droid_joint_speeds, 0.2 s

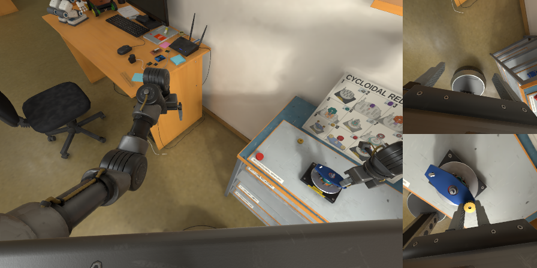R joints 57 82 -93 105 -55 -13 100, 316 -555 105, 1 0 -100, 14 -99 0, 24. L joints 38 -9 -12 68 3 -107 12, 621 121 148, 0 0 -100, 0 -100 0, 110. Torso joints 824. Base. Camera 120 -3 768, 55 -3 -83, -5 -100 0

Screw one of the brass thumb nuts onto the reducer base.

[0.21, 0.01, -0.25, 0.02, 0.04, 0.01, 2.24, 1.00, -0.01, 0.00, 0.00, 0.00, 0.00, 0.00, 0.00, 0.00, 0.003, 0.000, 0.000, 0.00]
